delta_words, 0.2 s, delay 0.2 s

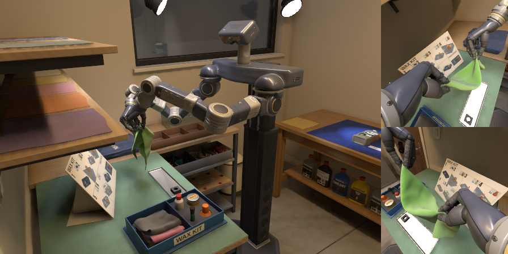R -307 500 1313, 46 81 -37, -65 2 -76, 0, tips 17 34 126, 23 48 125, 6 46 125, -10 43 56, -22 42 51. L -238 424 1145, 17 94 28, 98 -14 -11, 0, tips 14 -38 125, 24 -49 125, 4 -47 126, -10 -43 56, -22 -42 51. Base. Camera 1576, -1 35 94, 100 3 0

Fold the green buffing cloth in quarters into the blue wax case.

R right 11 down 26 near 17 cw 1 tipright 1t501529489i496487494m499489494r500500500l500500500 L right 4 up 9 near 14 tipnear 14 cw 5 tipleft 5t503481493i497508497m501508496r500500500l501501501 B500500500
